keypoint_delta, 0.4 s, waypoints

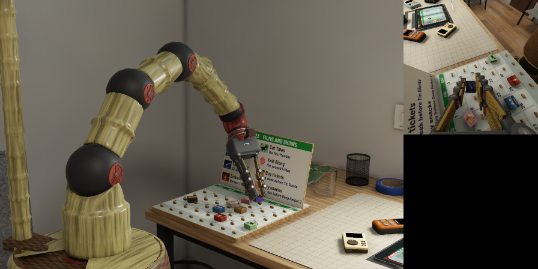R 169 706 1962, 27 77 -58, -90 0 -43, 25. Base. Camera 785, 0 26 97, 100 1 0

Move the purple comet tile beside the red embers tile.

R421501455521499526547499518 B500500500
